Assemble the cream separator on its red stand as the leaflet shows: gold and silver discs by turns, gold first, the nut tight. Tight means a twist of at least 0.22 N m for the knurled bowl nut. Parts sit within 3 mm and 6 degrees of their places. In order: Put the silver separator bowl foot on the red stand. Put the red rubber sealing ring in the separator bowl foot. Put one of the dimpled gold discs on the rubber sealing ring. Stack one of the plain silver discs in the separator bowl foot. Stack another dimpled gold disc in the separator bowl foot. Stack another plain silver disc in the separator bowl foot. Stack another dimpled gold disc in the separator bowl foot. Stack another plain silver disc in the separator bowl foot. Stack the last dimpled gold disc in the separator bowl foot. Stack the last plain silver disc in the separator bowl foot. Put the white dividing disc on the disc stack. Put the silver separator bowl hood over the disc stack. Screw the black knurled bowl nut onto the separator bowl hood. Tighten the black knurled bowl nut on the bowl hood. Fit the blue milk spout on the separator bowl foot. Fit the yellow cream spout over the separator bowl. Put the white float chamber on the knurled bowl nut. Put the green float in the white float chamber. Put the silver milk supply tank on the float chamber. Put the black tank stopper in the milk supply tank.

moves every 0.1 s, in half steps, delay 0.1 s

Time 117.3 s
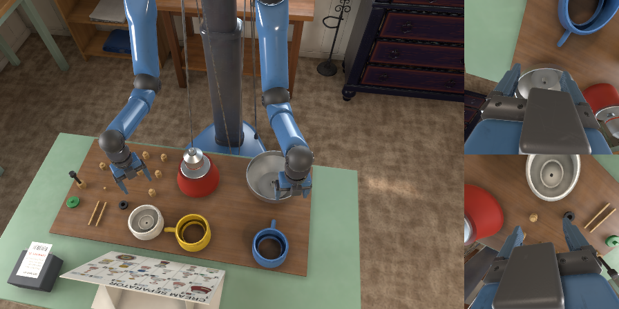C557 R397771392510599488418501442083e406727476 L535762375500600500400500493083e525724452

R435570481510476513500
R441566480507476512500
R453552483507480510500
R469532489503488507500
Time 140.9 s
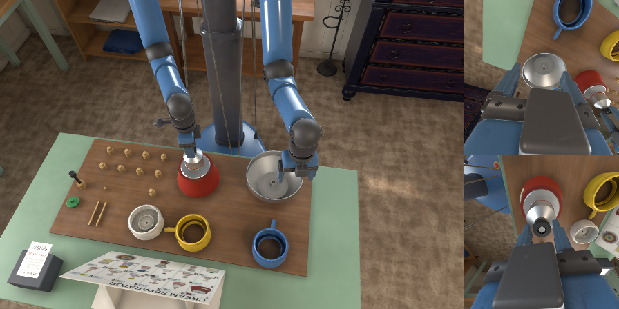C557 R450746414500600500524500403044e423701488 L535731375500600500400500493083e525694452

R500500500500394500500
R500500500498394501500
R500498500498396501500
R500498500500394500500
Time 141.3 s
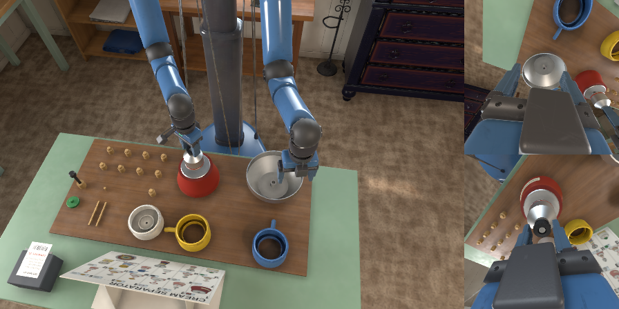C557 R450746414500600500581500442044e423701488 L535731375500600500400500493083e525694452

R500500500500394500500
R500500500500420500500
R500500500500462500500
hold
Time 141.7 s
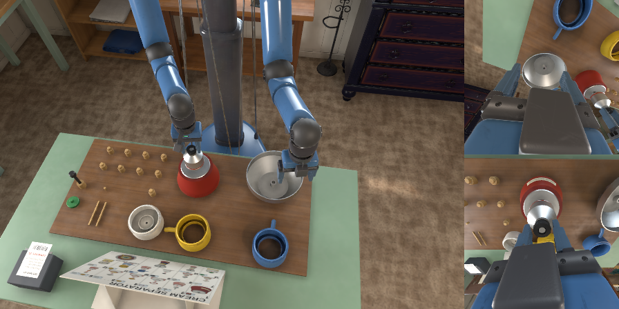C557 R450746413500600500600500504044e423701488 L535731375500600500400500493083e525694452

hold
R501498502500502500460
R501498502500500500460
R500500500500500500460
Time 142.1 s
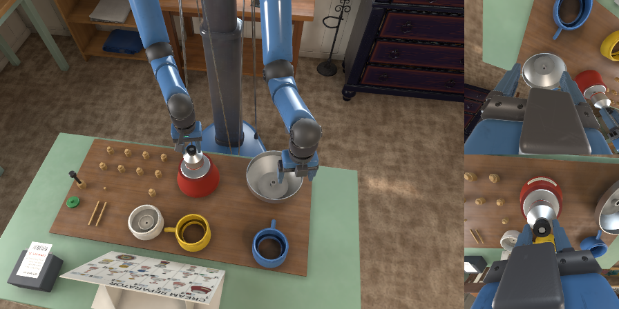C557 R450746414500600500600500506044e423701488 L535731375500600500400500493083e525694452

R498500501500500500460
hold
hold
R500500500500508500500
R500500500500546500500
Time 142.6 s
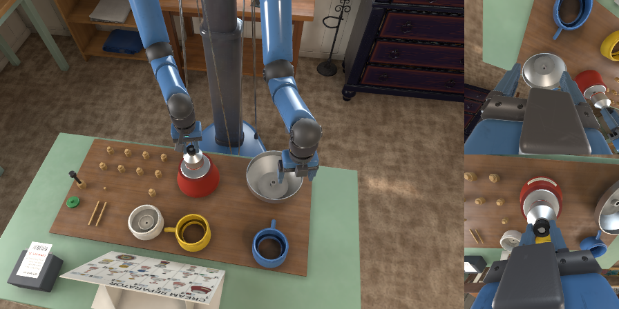C557 R450746414500600500600500506032e423701488 L535731375500600500400500493083e525694452

R500500500500586500500
R500500500500602500500
R500500500500604500500
R498500501500604500500
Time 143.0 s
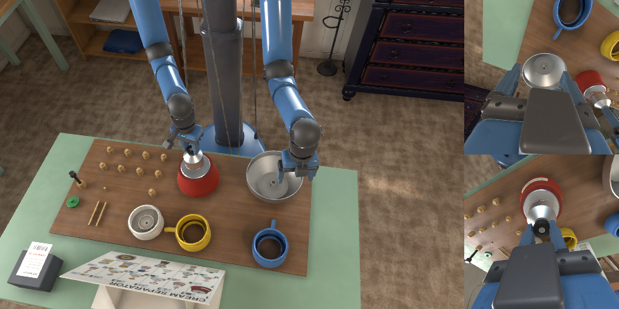C557 R450746414500600500588500453032e423701488 L535731375500600500400500493083e525694452

R498500501500606500500
R500500500500606500500
R500500500501606502500
R498500501500606500500
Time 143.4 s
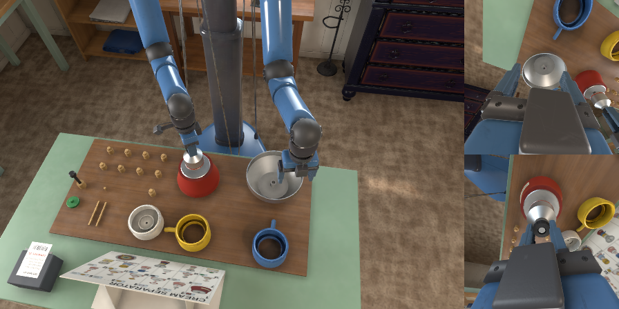C557 R450746414500600500527500404032e423701488 L535731375500600500400500493083e525694452

R498500501500606500500
R498500501502606499500
R498500501500606500500
R501500502500606500500
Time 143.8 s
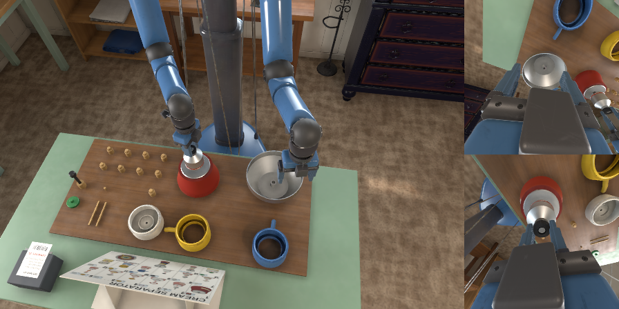C557 R450746413500600500448500414032e423701488 L535731375500600500400500493083e525694452

R501500502500606500500
R500500500502604499500
R498500501502606499500
R499500503500606500500
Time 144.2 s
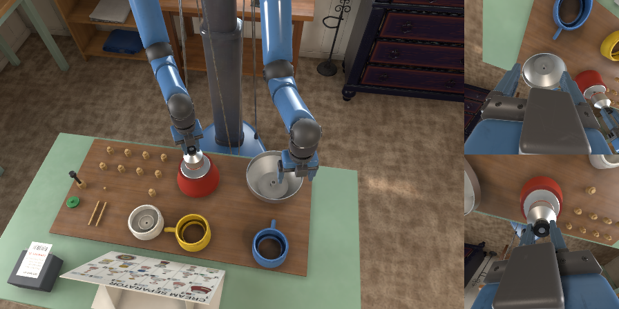C557 R450746413500600500401500489032e423701488 L535731375500600500400500493083e525694452

R501500502500604500500
R501500502500606500500
R501500502500606500500
R500500500500606500500
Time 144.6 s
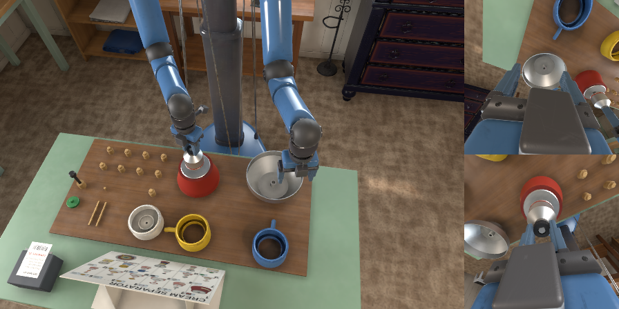C557 R450747414500600500418500557032e423701488 L535731375500600500400500493083e525694452

R500500500500606500500
R500500500500606500500
R500500500500606500500
R500500500500606500500
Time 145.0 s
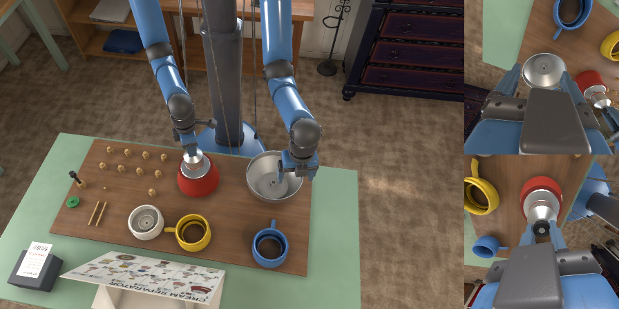C557 R450747414500600500485500599032e423701488 L535731375500600500400500493083e525694452

R500500500500604500500
R500500500500604500500
R500500500498598501500
R500500500498560501500
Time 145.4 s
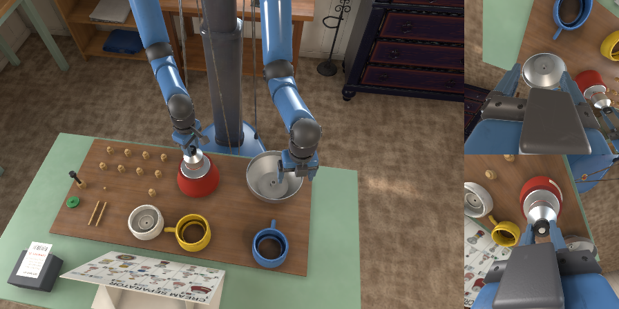C557 R450747414500600500561500579032e423701488 L535731375500600500400500493083e525694452

R500500500500522500500
R500500500500504500500
hold
R500500500500500500514
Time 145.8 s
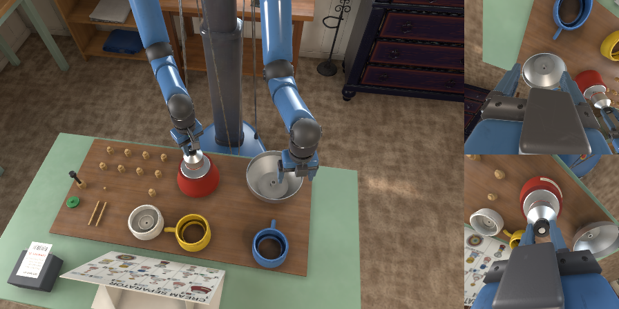C557 R450747414500600500580500559032e423701488 L535731375500600500400500493083e525694452

R500500500500500500512
hold
hold
R500500500500492500500
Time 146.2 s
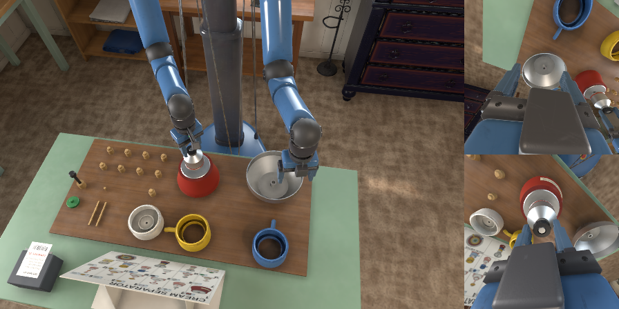C557 R450747413500600500580500559045e423701488 L535731375500600500400500493083e525694452

R498500501500454500500
R500498500500416500500
R501498502500400500500
R501500502500396500500
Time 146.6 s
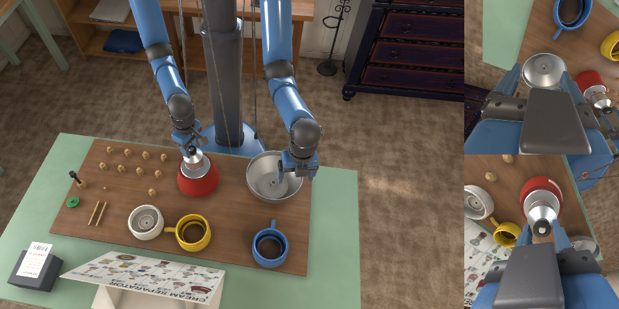C557 R450747414500600500539500592044e423701488 L535731375500600500400500493083e525694452

R500500500500396500500
R500500500500398500500
R500500500500396500500
R500500500500396500500
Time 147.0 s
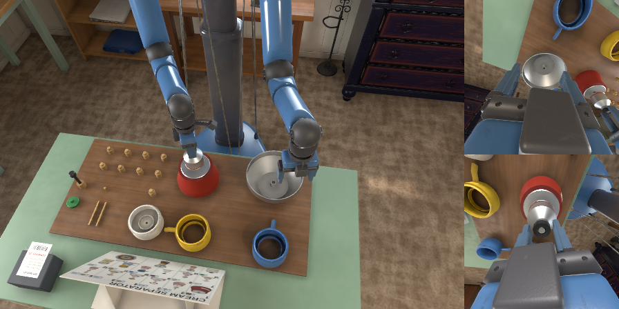C557 R450747414500600500470500595044e423701488 L535731375500600500400500493083e525694452

R500498500500398500500
R500498500500396500500
R500500500500396500500
R501500502500396500500
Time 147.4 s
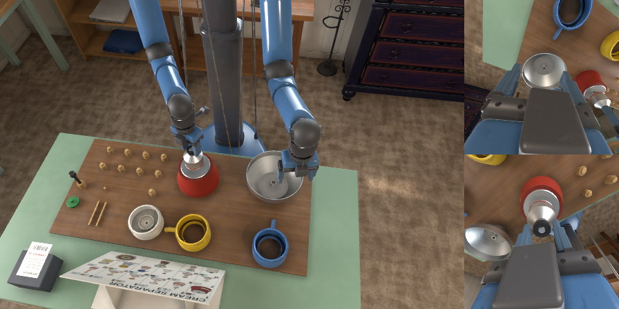C557 R450747413500600500411500545044e423701488 L535731375500600500400500493083e525694452

R499500503500396500500
R498500501500396500500
R500498500500396500500
R500498500500404500500
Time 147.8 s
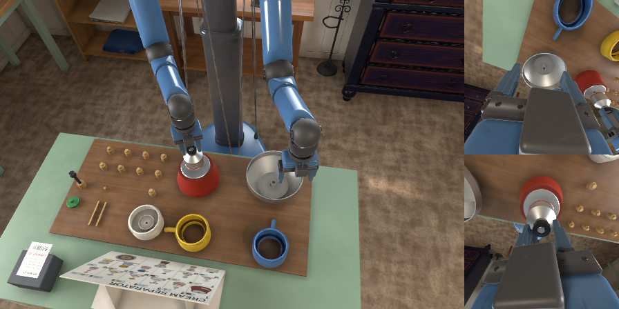C557 R450747414500600500410500457044e423701488 L535731375500600500400500493083e525694452

R500500500500442500500
R500500500500480500500
hold
hold
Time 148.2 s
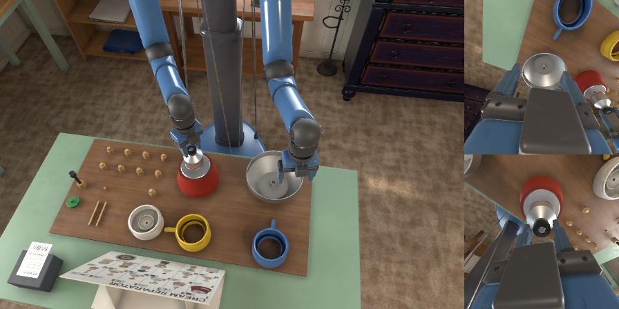C557 R450747414500600500424500435044e423701488 L535731375500600500400500493083e525694452

R500500500500502500460
R500500500500502500460
R500498500500500500460
hold
R501500502500500500461
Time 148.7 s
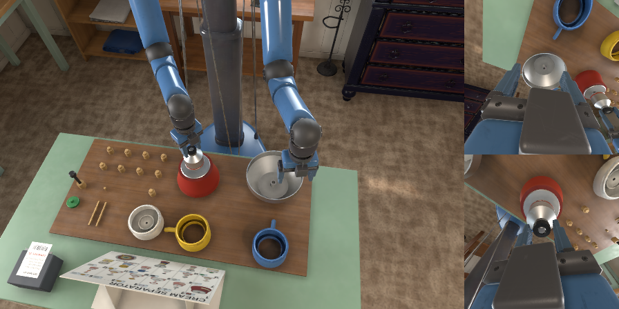C557 R450747414500600500424500435039e423701488 L535731375500600500400500493083e525694452

hold
R500500500500506500500
R500500500500540500500
R500500500500568500500
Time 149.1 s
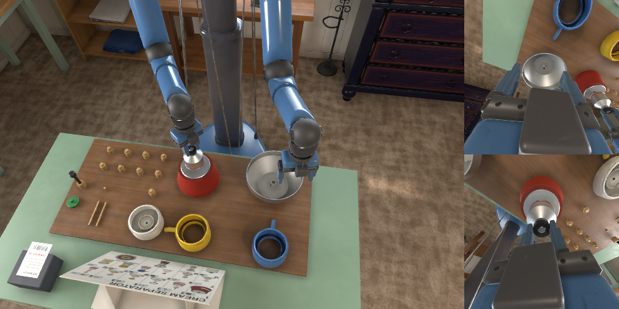C557 R450747414500600500423500437033e423701488 L535731375500600500400500493083e525694452

R500500500500550500500
hold
hold
R500500500500500500500
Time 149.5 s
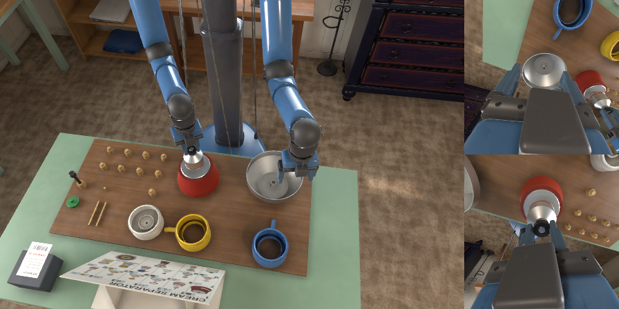C557 R450747414500600500406500466033e423701488 L535731375500600500400500493083e525694452

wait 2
R500500500500546500500
R500500500500590500500
R500500500500604500500
R498500501500606500500
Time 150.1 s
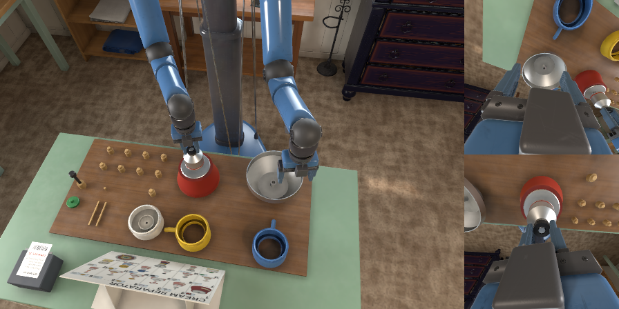C557 R450747414500600500400500499033e423701488 L535731375500600500400500493083e525694452

R498500501500604500500
R500500500500604500500
R500500500500606500500
R500500500500606500500
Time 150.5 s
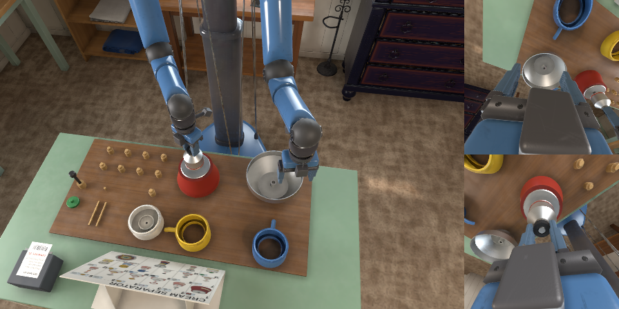C557 R450747414500600500430500572033e423701488 L535731375500600500400500493083e525694452

R498500501500606500500
R498500501500606500500
R498500501500606500500
R500500500500606500500
